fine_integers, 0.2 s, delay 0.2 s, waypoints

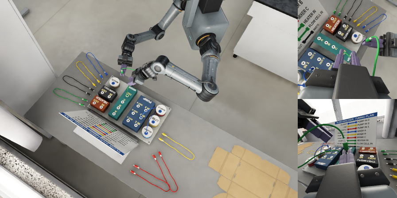R 596 209 924, 39 92 0, 92 -39 0, 4. L 562 305 971, 54 -23 -81, -40 -91 -1, 24. Base. Camera 678 1012 2249, -14 -40 -91, -97 24 4
59630,20889,92376,-15041,-9930,-14998,399,56204,30497,97107,28179,-5986,9097,2405,0,0,0

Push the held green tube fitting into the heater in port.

60814,23547,92362,-15070,-9925,-15007,0,57029,26061,100321,27989,-5930,9386,2405,-27,26,7
